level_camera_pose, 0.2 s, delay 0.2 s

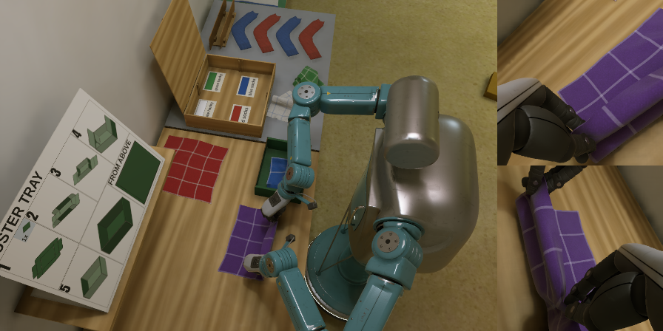R 90 1169 509, 16 98 7, -92 17 -35, 0, tips 16 46 123, 22 55 126, 4 48 123. L 41 1183 331, 27 96 0, 93 -26 -25, 0, tips 17 -47 124, 22 -55 127, 5 -40 122. Base. Camera 1256, 0 85 52, 100 0 0
R522792377516598507408517465000t500500500i500500500m500500500 L510796333527596500593474475000t500500500i500500500m500500500 B500500500

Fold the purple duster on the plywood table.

R521794378518598507408519465000t502522489i497480491m500494497 L509797333529596500593472475000t502474487i497525489m500504497
